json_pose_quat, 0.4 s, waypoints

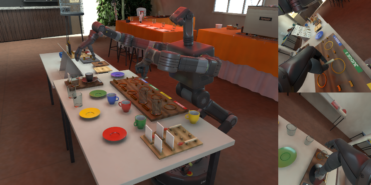R 621 -358 227, 0 0 -100, 100 0 0, 96, tips 15 -12 123, 21 106 124, 4 106 125, -13 107 122, -28 104 102. L 292 -148 112, 1 -4 -100, -5 100 -4, 0, tips 15 -38 124, 16 -57 125, 6 -44 67, -10 -41 59, -22 -40 54. Base. Camera 965 1096 622, -42 -81 -40, -89 45 1
{"right": {"position": [0.621, -0.358, 0.227], "rotation": [0.001, -0.707, -0.707, 0.000], "gripper": 0.096, "thumb": [0.015, -0.012, 0.123], "index": [0.021, 0.106, 0.124], "middle": [0.004, 0.106, 0.125], "ring": [-0.013, 0.107, 0.122], "little": [-0.028, 0.104, 0.102]}, "left": {"position": [0.292, -0.148, 0.112], "rotation": [0.007, -0.023, 1.000, -0.020], "gripper": 0.000, "thumb": [0.015, -0.038, 0.124], "index": [0.016, -0.057, 0.125], "middle": [0.006, -0.044, 0.067], "ring": [-0.010, -0.041, 0.059], "little": [-0.022, -0.040, 0.054]}, "base": [0.000, 0.000, 0.000]}

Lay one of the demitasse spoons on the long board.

{"right": {"position": [0.620, -0.357, 0.227], "rotation": [0.000, -0.708, -0.707, 0.000]}, "left": {"position": [0.283, -0.221, 0.073], "rotation": [0.008, -0.024, 0.999, -0.023], "thumb": [0.015, -0.044, 0.122], "index": [0.017, -0.050, 0.123], "ring": [-0.010, -0.040, 0.060], "little": [-0.021, -0.040, 0.054]}}
